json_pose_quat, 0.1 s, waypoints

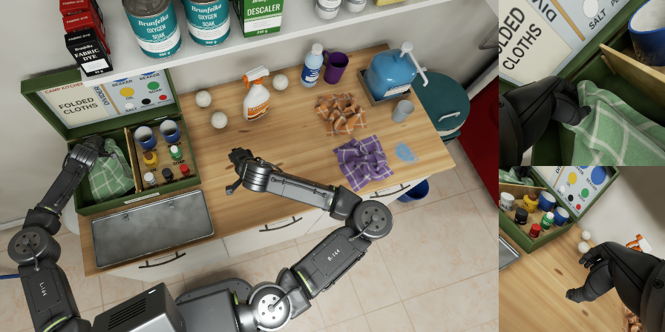R 474 -246 1082, 4 1 -100, 99 15 4, 53, tips 13 7 105, 18 72 106, 3 72 105, -11 73 102, -24 74 92. L 717 186 946, 1 0 -100, -100 -1 -1, 0, tips 17 -36 102, 17 -55 104, 2 -43 108, -10 -40 103, -23 -41 92. Base. Camera 97 -165 2077, 35 -11 -93, -28 -96 1
{"right": {"position": [0.474, -0.246, 1.082], "rotation": [0.011, 0.653, 0.757, 0.016], "gripper": 0.053, "thumb": [0.013, 0.007, 0.105], "index": [0.018, 0.072, 0.106], "middle": [0.003, 0.072, 0.105], "ring": [-0.011, 0.073, 0.102], "little": [-0.024, 0.074, 0.092]}, "left": {"position": [0.717, 0.186, 0.946], "rotation": [0.004, -0.712, 0.702, -0.001], "gripper": 0.000, "thumb": [0.017, -0.036, 0.102], "index": [0.017, -0.055, 0.104], "middle": [0.002, -0.043, 0.108], "ring": [-0.010, -0.040, 0.103], "little": [-0.023, -0.041, 0.092]}, "base": [0.000, 0.000, 0.000]}

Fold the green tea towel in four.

{"right": {"rotation": [0.014, 0.654, 0.756, 0.017], "little": [-0.023, 0.074, 0.092]}, "left": {"position": [0.721, 0.187, 0.940], "rotation": [0.006, -0.712, 0.702, -0.003], "thumb": [0.016, -0.058, 0.089], "index": [0.017, -0.045, 0.101], "middle": [0.005, -0.029, 0.100], "ring": [-0.010, -0.041, 0.102]}}
